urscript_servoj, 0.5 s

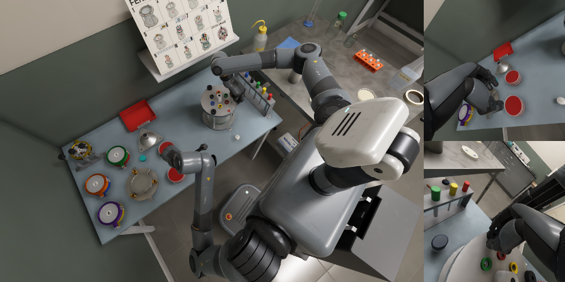R joints 59 64 -69 89 106 -106 -142, 490 -321 187, 1 0 -100, -100 2 -1, 19, tips 16 26 124, 25 62 124, 6 61 124, -14 43 56. L joints 9 27 -34 133 2 -97 45, 475 131 244, 1 1 -100, -100 -3 -1, 37, tips 17 -20 124, 26 -73 125, 6 -73 125, -13 -40 66. Torso joints 784. Base. Camera 180 229 1043, 27 -30 -92, -77 -64 -2
servoj([1.0294, 1.1179, -1.1970, 1.5581, 1.8416, -1.8477, -2.4714]) # right
rq_move(203) # right
set_thumb([0.016, 0.026, 0.124]) # right
set_index([0.025, 0.062, 0.124]) # right
set_middle([0.006, 0.061, 0.124]) # right
set_ring([-0.014, 0.043, 0.056]) # right
servoj([0.1583, 0.4749, -0.5907, 2.3229, 0.0268, -1.6871, 0.7939]) # left
rq_move(157) # left
set_thumb([0.017, -0.020, 0.124]) # left
set_index([0.026, -0.073, 0.125]) # left
set_middle([0.006, -0.073, 0.125]) # left
set_ring([-0.013, -0.040, 0.066]) # left
set_torso([0.784])
set_base([0.000, 0.000, 0.0000])

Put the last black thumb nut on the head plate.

servoj([0.9740, 1.1888, -1.1354, 1.5171, 2.0146, -1.6864, -2.1450]) # right
rq_move(243) # right
set_thumb([0.019, 0.046, 0.119]) # right
set_index([0.024, 0.051, 0.121]) # right
set_middle([0.006, 0.055, 0.122]) # right
servoj([0.1623, 0.4733, -0.5913, 2.3229, 0.0273, -1.6919, 0.7941]) # left
set_index([0.026, -0.074, 0.125]) # left
set_ring([-0.013, -0.040, 0.067]) # left
set_torso([0.782])
set_base([0.000, 0.000, -0.0002])
